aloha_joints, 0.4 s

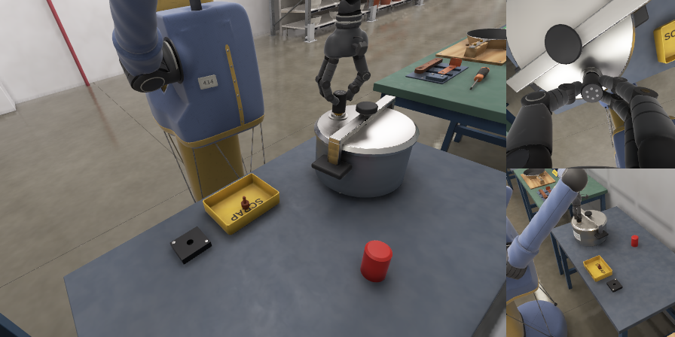R joints 135 4 -107 108 -63 39 -51, 574 178 995, 0 -1 -100, -38 -92 1, 25, tips 0 -24 175, 15 23 177, -15 24 177. Torso joints 466. Base. Camera 1106 -405 1322, -72 37 -59, 52 85 -10
[2.364, 0.071, -1.866, 1.880, -1.094, 0.683, -0.896, 0.16, 0.000, -0.024, 0.175, 0.015, 0.023, 0.177, -0.015, 0.024, 0.177, 0.466, 0.000, 0.000, 0.000]

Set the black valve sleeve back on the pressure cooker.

[2.290, 0.094, -1.787, 1.876, -1.198, 0.637, -0.114, 0.07, 0.000, 0.008, 0.159, 0.015, -0.003, 0.167, -0.015, -0.005, 0.165, 0.465, 0.000, 0.000, 0.000]
